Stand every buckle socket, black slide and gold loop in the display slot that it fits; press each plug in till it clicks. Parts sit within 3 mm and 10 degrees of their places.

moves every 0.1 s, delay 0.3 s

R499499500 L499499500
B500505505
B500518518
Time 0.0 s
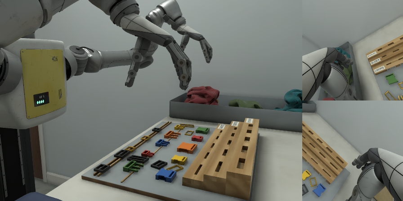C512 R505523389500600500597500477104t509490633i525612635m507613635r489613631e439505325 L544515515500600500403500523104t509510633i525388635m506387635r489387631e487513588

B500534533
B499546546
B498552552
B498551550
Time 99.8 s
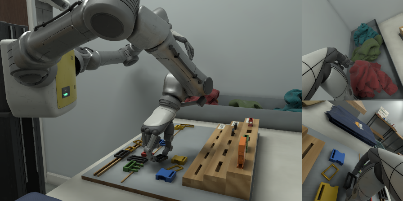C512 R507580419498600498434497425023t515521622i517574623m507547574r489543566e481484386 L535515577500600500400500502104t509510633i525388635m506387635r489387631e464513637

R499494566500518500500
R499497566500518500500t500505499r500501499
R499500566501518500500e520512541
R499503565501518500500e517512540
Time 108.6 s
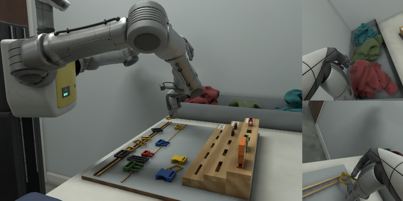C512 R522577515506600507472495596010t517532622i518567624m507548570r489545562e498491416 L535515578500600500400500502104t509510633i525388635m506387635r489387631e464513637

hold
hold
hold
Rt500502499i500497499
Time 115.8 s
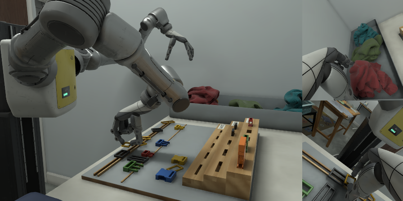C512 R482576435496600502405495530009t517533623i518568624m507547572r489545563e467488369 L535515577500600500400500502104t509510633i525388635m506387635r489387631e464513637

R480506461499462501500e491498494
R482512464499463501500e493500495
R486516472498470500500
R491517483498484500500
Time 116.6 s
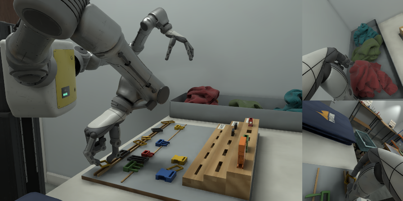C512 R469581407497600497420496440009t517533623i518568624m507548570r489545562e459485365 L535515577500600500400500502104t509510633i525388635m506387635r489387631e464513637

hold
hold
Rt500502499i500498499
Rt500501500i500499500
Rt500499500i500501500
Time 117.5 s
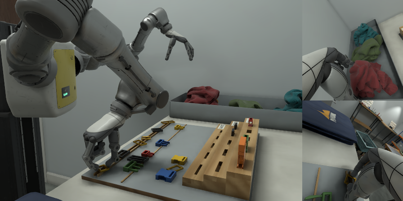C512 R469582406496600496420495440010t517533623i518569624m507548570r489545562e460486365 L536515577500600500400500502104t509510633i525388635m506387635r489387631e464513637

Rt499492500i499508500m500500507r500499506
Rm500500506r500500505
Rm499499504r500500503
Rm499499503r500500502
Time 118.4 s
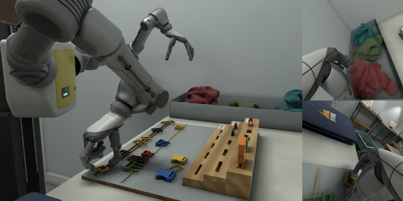C512 R469582406496600496420495440023t515523622i517579624m506547580r489544571e460486365 L536515577500600500400500502104t509510633i525388635m506387635r489387631e464513637

R499479500
R499488500
hold
hold
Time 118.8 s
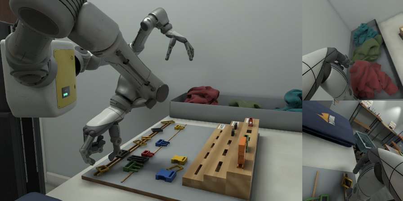C512 R469577406497600497420495440024t515523622i517579624m506547580r489544571e458484364 L536515577500600500400500502104t509510633i525388635m506387635r489387631e464513637

hold
hold
hold
Rt499497503i499504504
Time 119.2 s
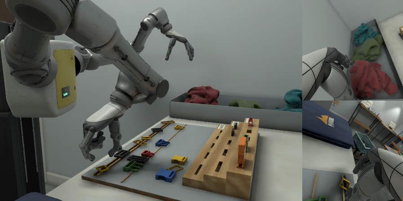C512 R469575406496600496420495440024t515523622i517579624m506547580r489544571e457483364 L536515577500600500400500502104t509510633i525388635m506387635r489387631e464513637

Rt497489509i498515510
Rt495477512i499526511
Rt495473508i501526506
Rt496478501
Ri501507499
hold
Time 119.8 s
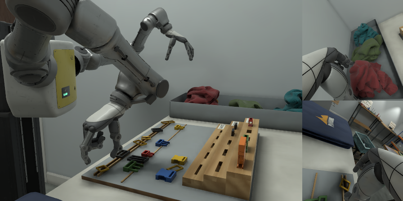C512 R469576406496600496420495440043t512512632i515595634m506547580r489544571e457483364 L536515577500600500400500502104t509510633i525388635m506387635r489387631e464513637

hold
R501486504t501503501i500498501
R504472510501498501500t501507501i500495501
R510470518505487505500t502510501i500492501
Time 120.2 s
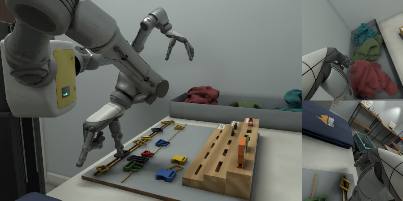C512 R469575406496600496420495440072t509491633i516611635m506547580r489544571e457483364 L536515577500600500400500502104t509510633i525388635m506387635r489387631e464513637

R515476525509475509500t502511500i500490500e520487519
R520483532511469512500t502509500i500490500
R522489537510468513500t502509500i500491500
R522495541508468514500t500501500i500501500e545498541
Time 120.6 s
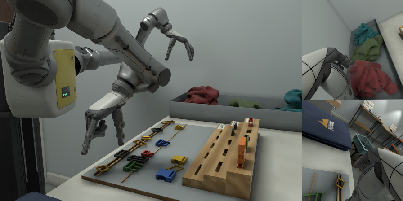C512 R471567410494600499425495434063t510497634i517605636m506547580r489544571e457480366 L535515577500600500400500502104t509510633i525388635m506387635r489387631e464513637

R523500542506469515500t500504500i500497500m500500499r500500499e546493552
R523504543504469515500t500499500i500501500m501500500r500499500e544490562
R522508543503469515500t501503500i500498500m500500501e540494565
R521512542501469515500t501503500i500498500m500500501r500500501e536498569
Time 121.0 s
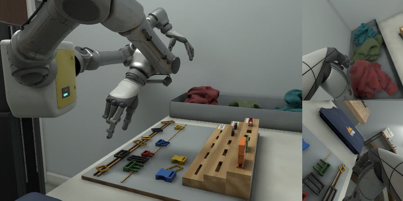C512 R479562426473596505464495407048t511507634i517595636m506547580r489544571e472477379 L536515577500600500400500502104t509510633i525388635m506387635r489387631e464513637

R520515539499468516500e532503571
R517519534497466516500t501503500e525504575
R514522529495467515500i499497500e519508570
R508521519495473511500e513514552
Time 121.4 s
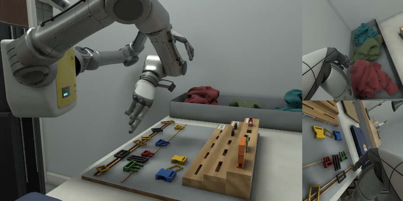C512 R488565443451587490510495401046t512509634i517594636m507547581r489543571e489474407 L536515578500600500400500502104t509510633i525388635m506387635r489387631e464513637

R503517509496482507500
R501510502498491503500t500502500i501499500m500500499r500500499
R500504499t500498500i501501500
Rt500499500i501500500
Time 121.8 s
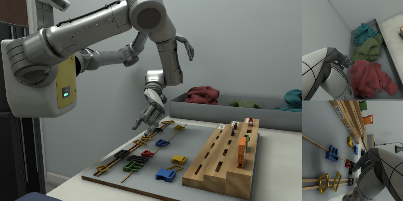C512 R493573455444573460554495416041t512512634i516591636m507547581r489543572e497478435 L536515578500600500400500502104t509510633i525388635m506387635r489387631e464513637

Rt500504500i500495500m500500498r500500499
Rt500498500i500502500m500500501r500500501
R499500499500499499500t500503500i500497500m500500499r500500499
R499508499501498499500t500498500i500501500m500500501r500500501
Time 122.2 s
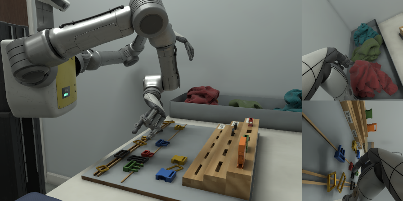C512 R494575455445570454561495421042t512511634i517591636m507547580r489543571e498480439 L536515577500600500400500502104t509510633i525388635m506387635r489387631e464513637

R499516500501497499500i500500499
R499516499t500499500m500500501
R499512499500499500500
R499506499
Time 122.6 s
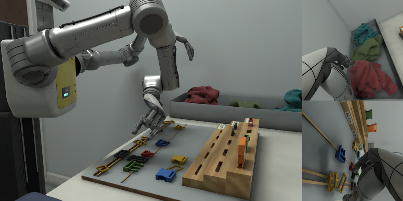C512 R494577456447571454562495421039t512513634i517588636m507547579r489543571e498481439 L535515578500600500400500502104t509510633i525388635m506387635r489387631e464513637

hold
hold
Ri500498501
Rt500503500i499494500
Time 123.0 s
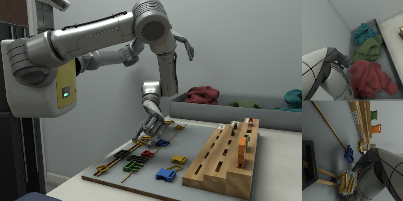C512 R494582455448571453563495423040t512512634i517590635m507547580r489543572e500485440 L536515578500600500400500502104t509510633i525388635m506387635r489387631e464513637

hold
Ri500495500
Ri500495500
Rt500501500i500495500
Rt500502500i500495500
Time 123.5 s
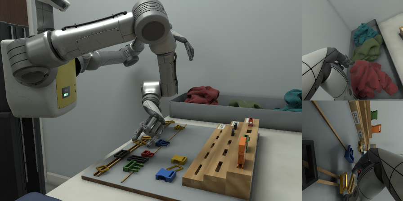C512 R494582455448571453563495423036t513514634i516585635m507547580r489543572e500485440 L536515578500600500400500502104t509510633i525388635m506387635r489387631e464513637

Rt500503500i500495500
Rt501504500i500495500
Rt501504500i500495500
Rt500503499i500497499
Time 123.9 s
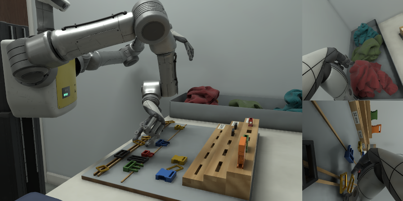C512 R494582455448571453563495423032t513515634i516580635m507547580r489543572e500485440 L536515578500600500400500502104t509510633i525388635m506387635r489387631e464513637

Rt500507499i501493499m500500498r500500498
Rt501511498i502489497m500500496r500500497
Rt500512499r500500497
Rt501513499i501488498m500500497r500500497
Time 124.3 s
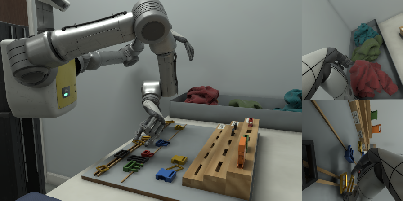C512 R494582455448571453563495423029t513517634i516577636m507547580r489543572e500485440 L536515578500600500400500502104t509510633i525388635m506387635r489387631e464513637

R499496499t501513499m500500497r500500497
R499491499t501513498m500500497r500500497
R502483497501500498500t501512498m500500497r500500497
R506475494501502495500t500512498m500500497r500501497
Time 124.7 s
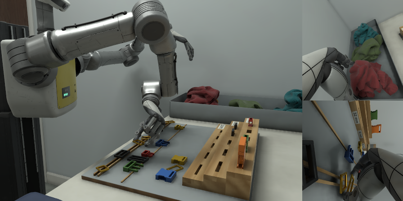C512 R494582455448571453563495423028t513518634i517576635m507547576r489544568e500485440 L536515578500600500400500502104t509510633i525388635m506387635r489387631e464513637

R513468487502509484500t500511498i501487497m500500497r500501497
R519465479504515472500t500511498m500500497r500501497e482463474
R524468473505518467500t501512498m500501497e479463470
R528473470505519467500t501512498r500501498
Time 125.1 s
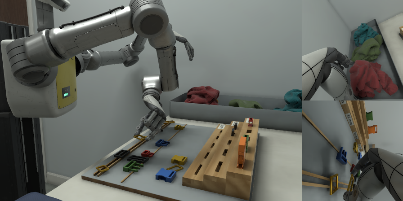C512 R495576455450573454562494422027t513519634i516577636m507547572r489544564e498479437 L536515578500600500400500502104t509510633i525388635m506387635r489387631e464513637

R532479468504519467500t501513499i502488498
R535485467503518467500t501512499m500501499r500502499
R535492467503518467500t501512498
R534497467504518467500t500512498
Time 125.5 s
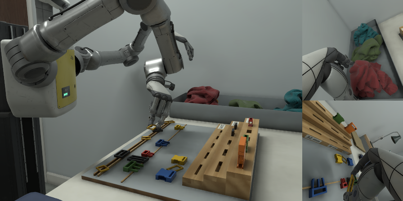C512 R507564445477592470535479409028t513518634i516576635m507548568r489545561e489464425 L535515578500600500400500502104t509510633i525388635m506387635r489387631e464513637

R533503468504518466500t500513498i501488497
R531510470503519465500t500512498
R526518475503519464500t500512498
R521524480503519465500t501512498
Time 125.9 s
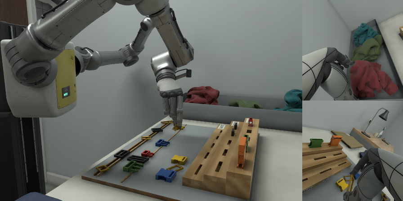C512 R524560432516596478498478403029t513518634i516576636m507549568r489547560e485462414 L536515578500600500400500502104t509510633i525388635m506387635r489387631e464513637

R513526487503514473500t501513499
R506524493502508483500t501513499e513530497
R501514498501504492500t501513499e508521495
R499505499t501513498
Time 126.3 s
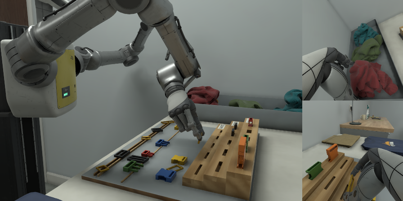C512 R537566421554579473463494407029t513518634i516576635m507549568r489547560e488469411 L536515578500600500400500502104t509510633i525388635m506387635r489387631e464513637

Rt501513498
Rt501513498
R499500499t500512498
R499502499499500499500t500512498
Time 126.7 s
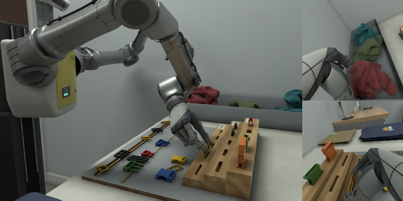C512 R540572420564571470455502411029t513518634i516576635m507549568r489547560e491476410 L536515577500600500400500502104t509510633i525388635m506387635r489387631e464513637

R499503499498500498500t500512498
R499504500t500513498
R499506499t500513498
R499508499t500513498
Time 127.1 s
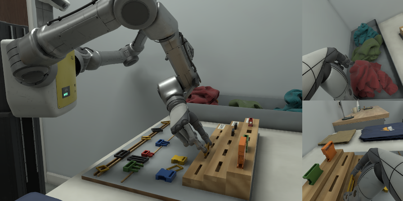C512 R540572420564570469455502411029t513518634i516576635m507549568r489547560e491477411 L536515578500600500400500502104t509510633i525388635m506387635r489387631e464513637

R498508499t500513498
R498505500t500512498
Rt500512498
R499501499t500512499
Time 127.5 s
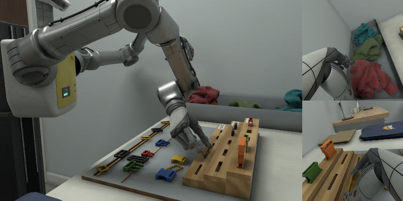C512 R540575420565569468455501411029t513518634i516576635m507549568r489547560e493479412 L536515578500600500400500502104t509510633i525388635m506387635r489387631e464513637

R499501499t500512499
Rt500509499i502491498
Rt500503500i501497500
Rt500499500i499500500
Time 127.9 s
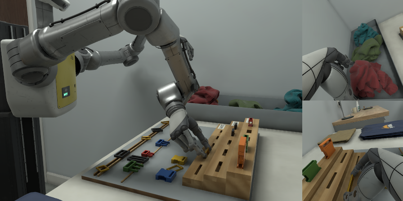C512 R540576420565569468455502411029t513518634i516576635m507549568r489547560e493480412 L535515578500600500400500502104t509510633i525388635m506387635r489387631e464513637

Ri499500500
Rt500498500i500500499
Ri501500500
Rt499495500i500502500
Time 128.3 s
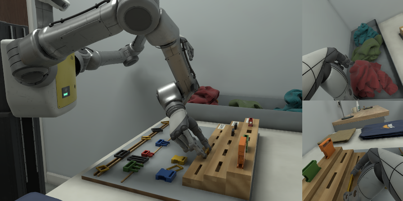C512 R540576420565569469455502411029t513518634i516578636m507549568r489547560e493480412 L535515578500600500400500502104t509510633i525388635m506387635r489387631e464513637

Rt498491500i500508500m500499504r500499503
Rt498488500i500511500m500498507r500497506
Rt498488500i500508500m500498508r500497507
Rt498488500m500499508r500498507
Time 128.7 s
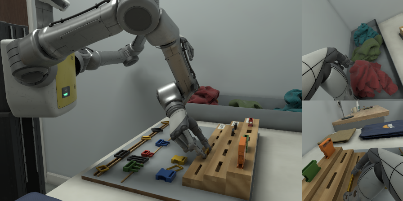C512 R540576420565569469455502411031t513518634i516579636m507549568r489547560e493480412 L535515578500600500400500502104t509510633i525388635m506387635r489387631e464513637

Rt498490500r500499505
Rt498490500m500501504
R499501500t499492499r500500502
R498500501
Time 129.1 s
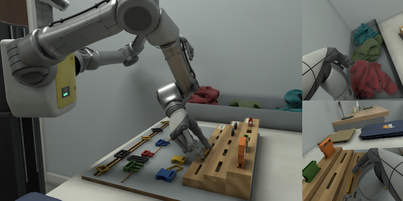C512 R540576419565569469455502411040t512511634i516589636m507546576r489544568e493480412 L535515578500600500400500502104t509510633i525388635m506387635r489387631e464513637

R494495503
R489488505t499497500
R487477507t500504501
R487469510502501501500t501508501
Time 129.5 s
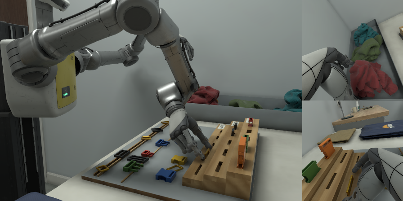C512 R539576420565569469455502411047t511506634i516589636m507547580r489543571e493480412 L536515578500600500400500502104t509510633i525388635m506387635r489387631e464513637

R484469515512508508500t501508501
R480474521523515515500t501506500
R476482525529518519500
R473489528531518519500t500502500
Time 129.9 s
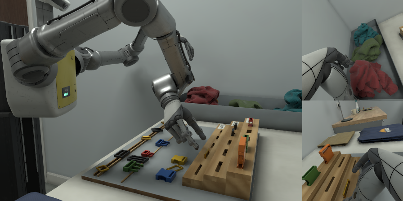C512 R535568423564570469455502411046t511506634i516589636m507547580r489543571e490473411 L536515578500600500400500502104t509510633i525388635m506387635r489387631e464513637

R470495531530518519500t500501500
R468500532530518519500
R468505532530518518500e494523474
R469509530530518518500e494528473
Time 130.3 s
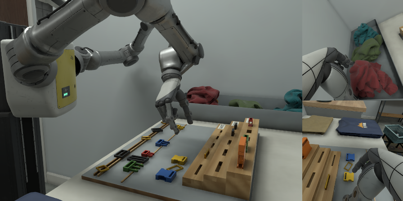C512 R524560434539591486433518428040t512512634i516589636m507547580r489543571e483471399 L536515578500600500400500502104t509510633i525388635m506387635r489387631e464513637

R470513529530518519500e493535471
R471518526531518520500e491543468
R474523522532519520500e488550467
R479525518532519519500e486553469
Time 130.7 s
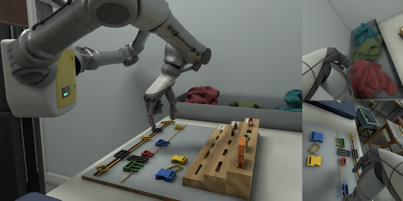C512 R509562449514597519412521457040t512513634i516589636m507547580r489543571e480479388 L536515578500600500400500502104t509510633i525388635m506387635r489387631e464513637

R486525511526516516500
R492520504519511511500
R496513501510506505500
R498505500504503501500
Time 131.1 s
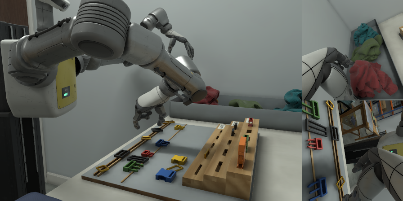C512 R498570460498582557401505489040t512513634i516589636m507547580r489543571e476497375 L536515577500600500400500502104t509510633i525388635m506387635r489387631e464513637

R499500501
hold
hold
hold
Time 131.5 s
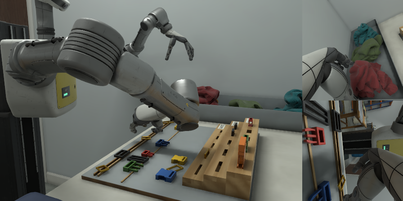C512 R496575462497571570400496499040t512513634i516589636m507547580r489543571e473507370 L536515577500600500400500502104t509510633i525388635m506387635r489387631e464513637

R499509500500499501500t500501500i500497500
R500517500t500502500i500495500
R500517500
R499511499t500502500i500497500
R499506499t500502500
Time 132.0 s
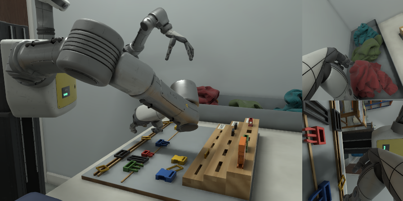C512 R496577462496571571400495499039t512513634i516589636m507547580r489543571e473508371 L535515577500600500400500502104t509510633i525388635m506387635r489387631e464513637

R499502500
Rt500502500
Rt500499500i501499500
Rt500504499i501494499m500500499r500500499
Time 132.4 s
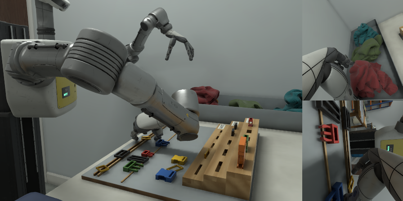C512 R496582462495571571400495499035t513515634i516584636m507547580r489543571e474511371 L536515577500600500400500502104t509510633i525388635m506387635r489387631e464513637

Rt500509499i501489499m500500496r500500497
Rt501512499i501488498
Rt501512499i501490499m500500497r500500497
Rt501512499i501492499m500500497r500500497
Rt500511499i500493499m500500497r500500497
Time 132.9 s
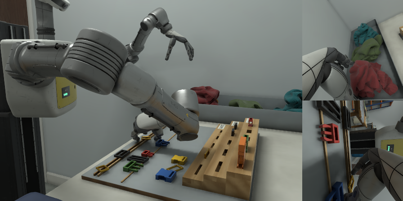C512 R497582462496571571400495499031t513516634i517578635m507547579r489543570e474511371 L536515577500600500400500502104t509510633i525388635m506387635r489387631e464513637

R499499499t500510498i500492498m500500497r500500497
R499497500t500511498i500491498m500500497r500501497
R500492500t500510498m500500497r500501497
R503482500499499499500t500506499i501494499m500500497r500501497
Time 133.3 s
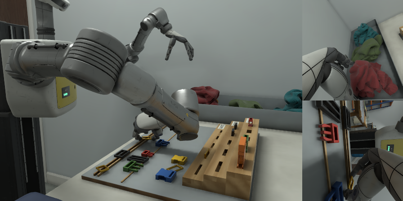C512 R497582462496571571400495499020t514524634i517571635m507547574r489543566e474511371 L535515577500600500400500502104t509510633i525388635m506387635r489387631e464513637

R508474499496497497500t500503500i501497500m500501498r500501498
R519468500486491491500t499503500r500501500e517464522
R529465501476485485500t499503499m500500501
R538467502471482482500t499505499i500494499r500500502
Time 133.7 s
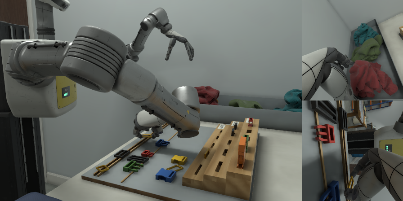C512 R497579462496571570400496498018t514525634i517571635m507547570r489544563e474509371 L536515577500600500400500502104t509510633i525388635m506387635r489387631e464513637

R543472500470481481500t499506499i500493498r500500501
R546479499471482481500t500508499i501492498
R548485498471482481500t500509499i501491498m500501499r500501498
R550491498471482481500t500511498i501491498m500501498e521474564
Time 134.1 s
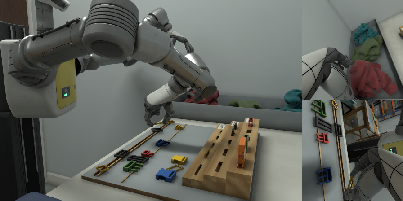C512 R509566461500588547403511479019t514525634i517571635m507548570r489545563e482492384 L536515578500600500400500502104t509510633i525388635m506387635r489387631e464513637

R550496498471482481500t500511498i501489497e518480565
R547502499470482480500t500511498r500500499
R544508498469481479500t500511498m500500499
R538516498468480478500t500511498
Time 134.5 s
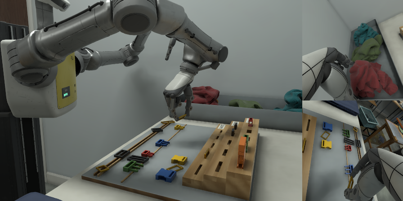C512 R530560459518598512417521448019t514525634i517571635m507548570r489546562e491479408 L536515577500600500400500502104t509510633i525388635m506387635r489387631e464513637

R531522498469481479500t499511497
R520525499477485484500t499511497
R510523499485490490500t499511498
R502515498493495495500t499511498
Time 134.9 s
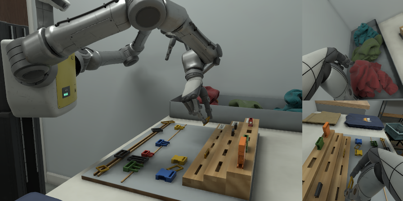C512 R550563458546586480441513421019t514525634i516570635m507549568r489546561e496476433 L536515578500600500400500502104t509510633i525388635m506387635r489387631e464513637

R499506499t499511498
Rt499511498
Rt498507499i501493499
Rt498504499i501496499m500500501
